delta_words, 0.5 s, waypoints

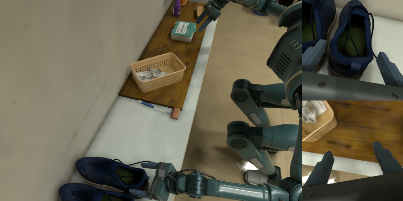R 261 617 1123, -54 84 -1, -4 -1 100, 70. L -37 761 338, -83 47 31, 35 0 94, 90. Camera 842, 0 73 68, 100 0 0

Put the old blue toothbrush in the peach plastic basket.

R right 0 L right 33 up 68 away 32 tipnear 1 cw 1 tipright 3 close 40
